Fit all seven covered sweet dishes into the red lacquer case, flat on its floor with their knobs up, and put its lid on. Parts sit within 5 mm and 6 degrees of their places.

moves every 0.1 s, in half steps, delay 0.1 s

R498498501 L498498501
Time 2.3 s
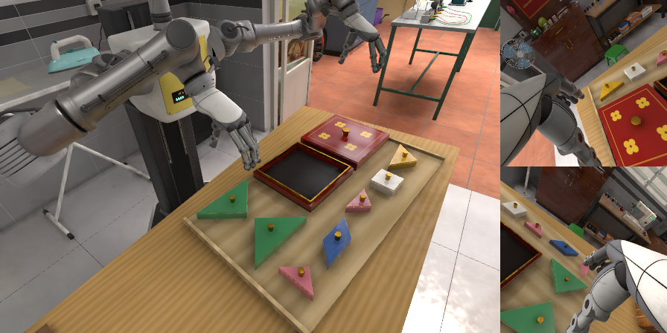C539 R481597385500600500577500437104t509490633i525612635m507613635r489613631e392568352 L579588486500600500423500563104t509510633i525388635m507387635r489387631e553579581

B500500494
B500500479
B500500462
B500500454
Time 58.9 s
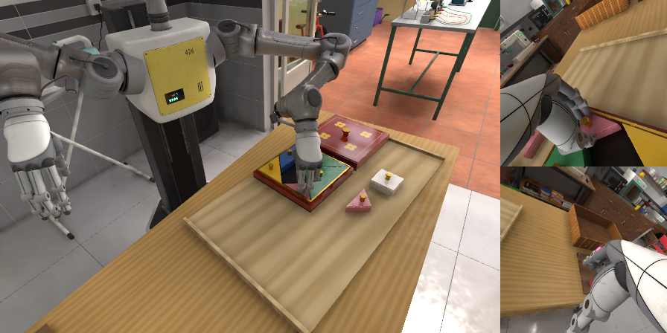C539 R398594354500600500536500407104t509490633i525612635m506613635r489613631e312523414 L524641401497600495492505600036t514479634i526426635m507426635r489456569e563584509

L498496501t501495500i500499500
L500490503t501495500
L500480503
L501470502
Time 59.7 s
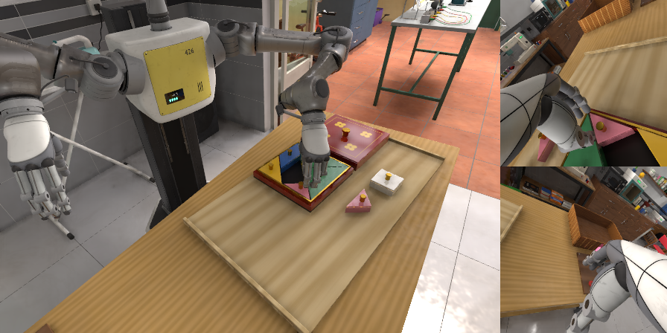C539 R398594354500600500536500407104t509490633i525612635m506613635r489613631e312523414 L531633399497600496495504600031t515473634i526426635m507426635r489456571e564576509

L599494471503512498500
L602498471503512498500
L599498471503512498500
L593498473502512496500
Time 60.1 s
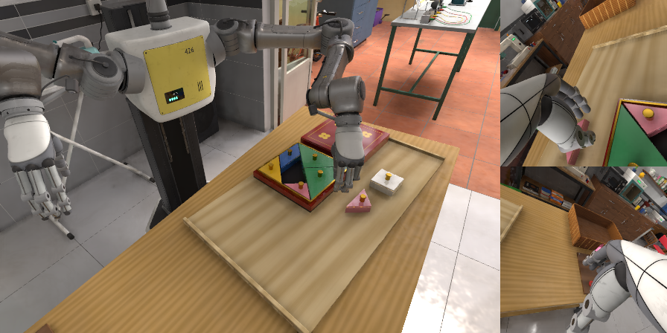C539 R398594354500600500536500407104t509490633i525612635m506613635r489613631e312522414 L555633391498600499505501600031t515473634i526426635m507426635r489456571e563571505

L574508481502508496500
L550516486500506497500
L528516493
hold
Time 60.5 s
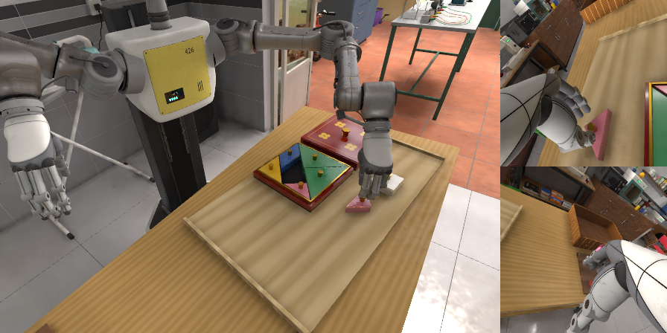C539 R398594354500600500536500407104t509490633i525612635m506613635r489613631e312522414 L564636388499600500509500600031t515473634i526426635m507426635r489456571e562572500

hold
hold
L500508503i500501500m500501500
L500520503t501496500i500504500m500505500
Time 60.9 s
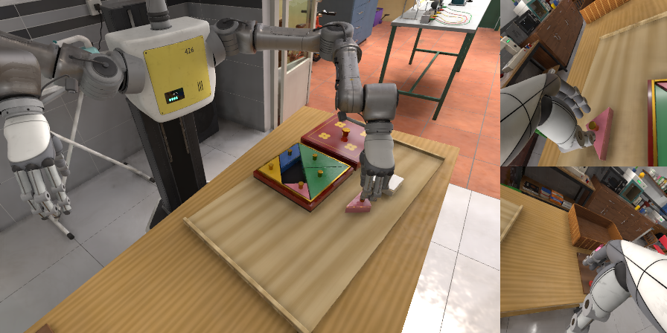C539 R398594354500600500536500407104t509490633i525612635m506613635r489613631e312522414 L564637388500600500509500600030t515473634i526426635m507427635r489456571e562573500

L500528503i500505500
L500526503t501496500i500505500m500505500
L500518503t501496500i500505500m500505500
L500512503i500505500m500505500
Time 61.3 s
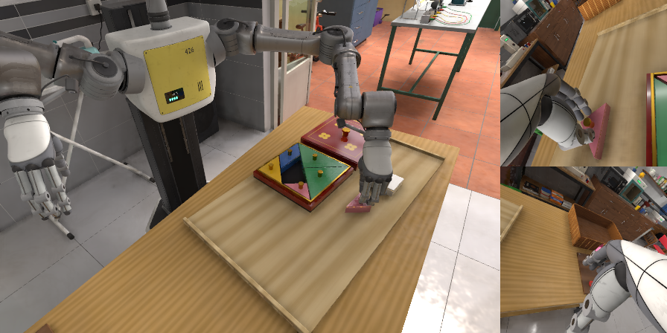C539 R398594354500600500536500407104t509490633i525612635m506613635r489613631e312522414 L564641388500600500509500600020t515468634i526432635m507432635r489456571e561576500

Lt500497500i500505500m500505500
Lt501497500i500505500m500505500
Lt501496500i500505500m500505500
Li500505500m500505500
